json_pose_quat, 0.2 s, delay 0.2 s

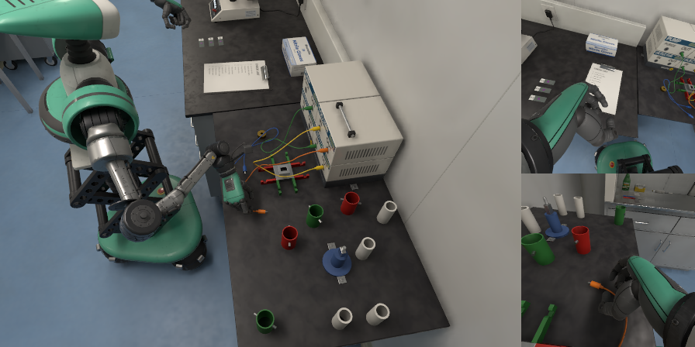R 395 -456 38, 47 -22 -85, -44 -90 -1, 13, tips 17 27 106, 17 67 108, 6 43 74, -10 40 66, -21 39 59. L 388 269 272, -12 -67 -73, -94 -15 29, 13, tips 17 -27 106, 18 -67 108, 6 -43 74, -10 -41 66, -21 -39 59. Base. Camera 198 -987 1016, 23 53 -82, 92 -40 -1
{"right": {"position": [0.395, -0.456, 0.038], "rotation": [0.057, 0.938, -0.216, 0.264], "gripper": 0.013, "thumb": [0.017, 0.027, 0.106], "index": [0.017, 0.067, 0.108], "middle": [0.006, 0.043, 0.074], "ring": [-0.010, 0.040, 0.066], "little": [-0.021, 0.039, 0.059]}, "left": {"position": [0.388, 0.269, 0.272], "rotation": [0.326, 0.739, -0.564, 0.170], "gripper": 0.013, "thumb": [0.017, -0.027, 0.106], "index": [0.018, -0.067, 0.108], "middle": [0.006, -0.043, 0.074], "ring": [-0.010, -0.041, 0.066], "little": [-0.021, -0.039, 0.059]}, "base": [0.000, 0.000, 0.000]}

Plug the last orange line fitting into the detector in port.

{"right": {"position": [0.398, -0.459, 0.034], "rotation": [0.062, 0.937, -0.220, 0.264], "middle": [0.006, 0.043, 0.075], "little": [-0.021, 0.040, 0.059]}, "left": {"thumb": [0.017, -0.028, 0.106], "index": [0.017, -0.067, 0.108]}}
